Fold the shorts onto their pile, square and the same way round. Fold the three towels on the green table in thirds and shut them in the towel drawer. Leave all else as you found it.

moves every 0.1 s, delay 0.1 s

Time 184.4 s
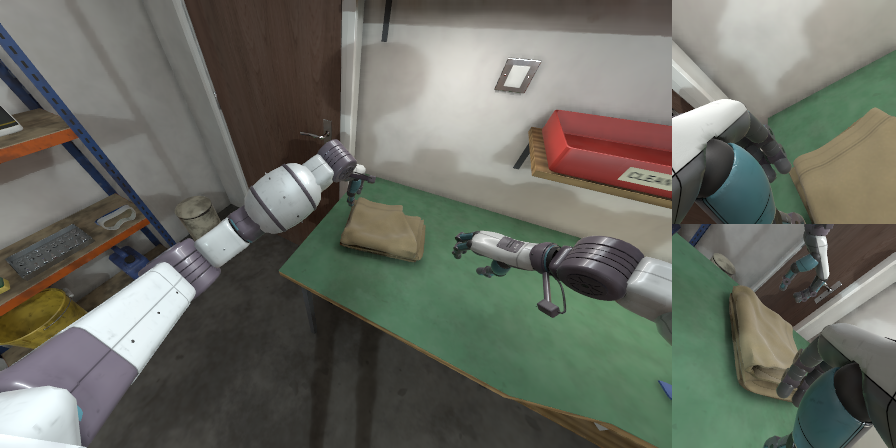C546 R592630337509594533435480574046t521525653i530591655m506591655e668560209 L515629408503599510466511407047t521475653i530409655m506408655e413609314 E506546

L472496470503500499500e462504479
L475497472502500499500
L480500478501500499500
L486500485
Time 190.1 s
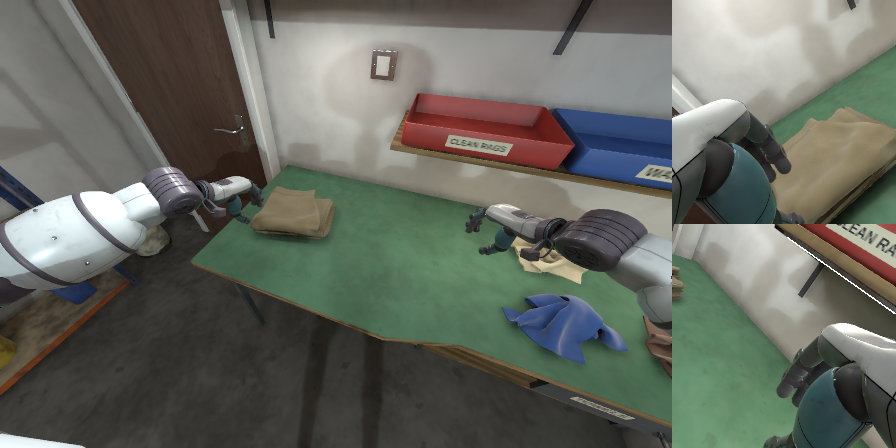C546 R600621351496597525485474595046t521525653i530591655m506591655e666573213 L432621380509597523465525410047t522475653i530409655m506408655e339581260 E506546

B488459485
B488459485
B488459486
B488459486
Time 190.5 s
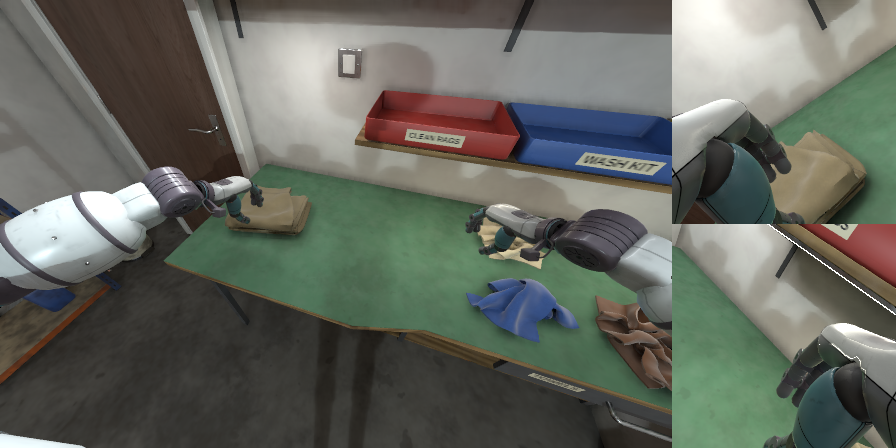C546 R600621351496597525485474595046t521525653i530591655m506591655e666573213 L432621380509597523465525410047t522475653i530409655m506408655e339581260 E506546

B489459486
B489460486
B489461487
B489462487
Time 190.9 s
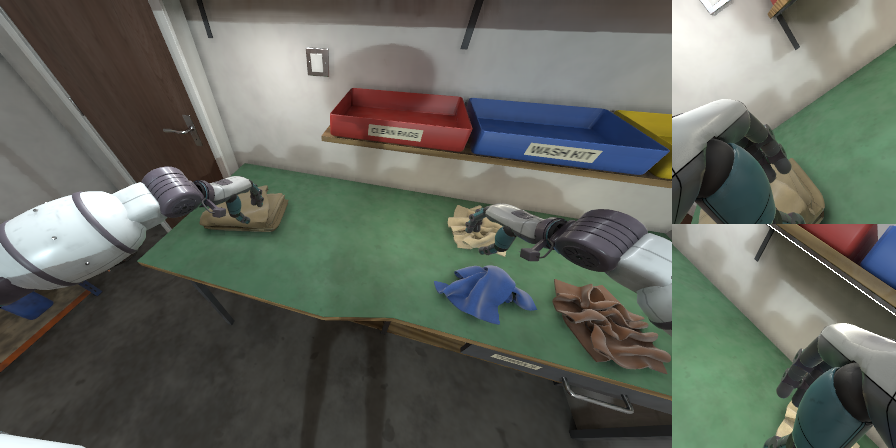C545 R600621351496597526485474595046t521525653i530591655m506591655e666573213 L432621380509597523465525410047t522475653i530409655m506408655e339582260 E506546

B489463487
B489464487
B490466488
B491467489
